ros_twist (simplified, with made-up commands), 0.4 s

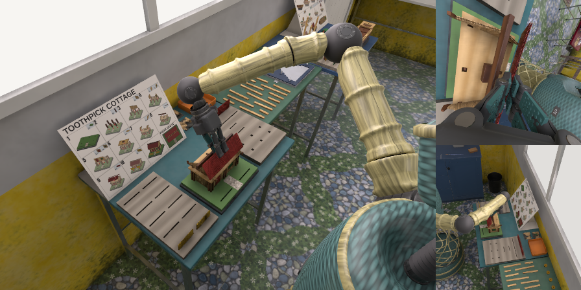R 619 -139 170, -54 -6 -84, -84 -8 54, 3. Camera 193 370 890, 45 -52 -72, -74 -68 3

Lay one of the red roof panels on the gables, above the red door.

twist: {linear: {x: -0.003, y: -0.001, z: -0.006}, angular: {x: 0.00, y: 0.00, z: 0.00}}
gripper: {position: 0.000}
